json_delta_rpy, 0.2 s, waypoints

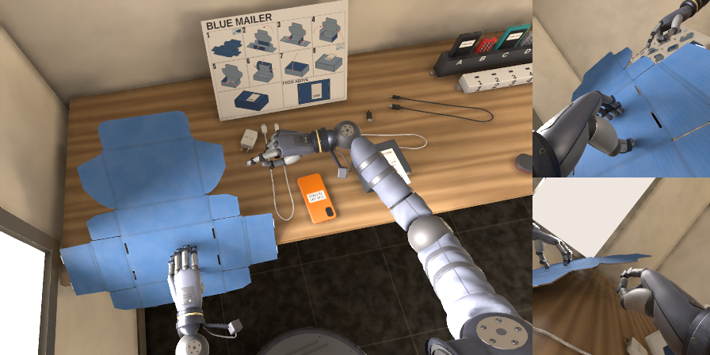R 633 -77 910, 17 66 -74, 17 72 68, 0, tips 33 78 95, 29 110 121, 5 40 64, -10 38 59, -22 38 55. L 483 185 814, 72 -15 -67, -66 13 -74, 52, tips 15 -14 125, 21 -81 126, 4 -81 125, -12 -81 122, -27 -83 109. Base. Camera 189 92 1777, 42 -16 -89, -37 -93 -1

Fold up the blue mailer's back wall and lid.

{"right": {"position": {"x": 17.4, "y": 90.2, "z": -10.6}, "rotation": {"roll": 4.7, "pitch": -0.8, "yaw": -1.0}, "thumb": {"thumb_x": 0.1, "thumb_y": 0.3, "thumb_z": 0.2}, "index": {"index_x": -0.1, "index_y": -0.7, "index_z": -0.3}, "middle": {"middle_x": 0.0, "middle_y": 0.0, "middle_z": -0.1}, "ring": {"ring_x": -0.1, "ring_y": 0.0, "ring_z": 0.0}, "little": {"little_x": 0.6, "little_y": -0.7, "little_z": 0.5}}, "left": {"position": {"x": 3.3, "y": 0.4, "z": -5.7}, "rotation": {"roll": -0.7, "pitch": -3.9, "yaw": 0.1}, "thumb": {"thumb_x": -0.1, "thumb_y": 0.0, "thumb_z": 0.2}, "index": {"index_x": 0.0, "index_y": 0.5, "index_z": 0.1}, "middle": {"middle_x": 0.5, "middle_y": 0.1, "middle_z": 0.6}, "ring": {"ring_x": 0.0, "ring_y": 0.1, "ring_z": 0.0}, "little": {"little_x": -0.2, "little_y": -0.9, "little_z": -0.1}}, "base": {"forward": -0.1, "left": 0.0, "turn_left": 0.0}}
